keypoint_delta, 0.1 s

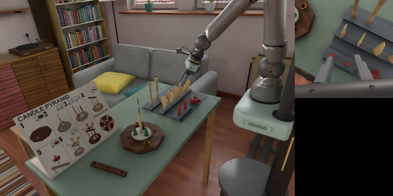R 148 458 982, -43 90 4, 9 0 100, 42. Base. Camera 642, -4 48 88, 100 7 0

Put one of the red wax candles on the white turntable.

R502544482502498492495498493 B500500500
